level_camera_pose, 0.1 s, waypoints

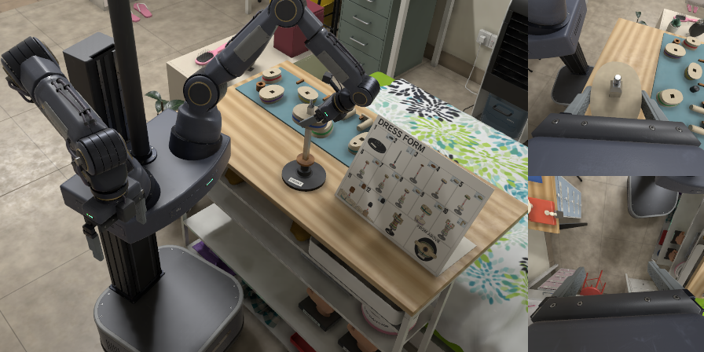R -268 888 773, 0 100 0, 56 0 83, 110. L 175 1067 1428, -59 70 39, 55 0 83, 81. Base. Camera 1320, 2 68 73, 100 -3 0
R433722443500600500556500583110 L544767607441570539555500583081 B500500500

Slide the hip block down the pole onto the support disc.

L544787607441570539555500583078 B500500499
